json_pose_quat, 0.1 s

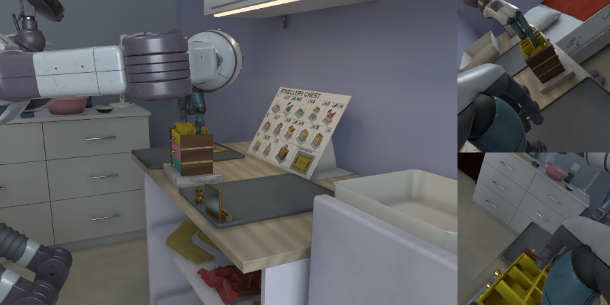R 605 76 177, -11 9 -99, -45 88 13, 40, tips 21 17 153, 21 99 154, 8 55 79. L 589 429 221, 0 0 -100, -23 97 0, 23, tips 22 -36 153, 34 -80 155, 9 -80 154. Base. Camera 529 -1208 388, 15 96 -23, 99 -15 0
{"right": {"position": [0.605, 0.076, 0.177], "rotation": [0.042, 0.234, -0.970, -0.056], "gripper": 0.040, "thumb": [0.021, 0.017, 0.153], "index": [0.021, 0.099, 0.154], "middle": [0.008, 0.055, 0.079]}, "left": {"position": [0.589, 0.429, 0.221], "rotation": [0.000, -0.118, 0.993, -0.001], "gripper": 0.023, "thumb": [0.022, -0.036, 0.153], "index": [0.034, -0.080, 0.155], "middle": [0.009, -0.080, 0.154]}, "base": [0.000, 0.000, 0.000]}

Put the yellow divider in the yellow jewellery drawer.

{"right": {"position": [0.603, 0.075, 0.173], "rotation": [0.025, 0.235, -0.971, -0.039], "gripper": 0.024, "thumb": [0.022, 0.035, 0.151], "index": [0.023, 0.081, 0.152], "middle": [0.008, 0.056, 0.079]}, "left": {"thumb": [0.021, -0.036, 0.153], "index": [0.034, -0.079, 0.155], "middle": [0.009, -0.079, 0.154]}}
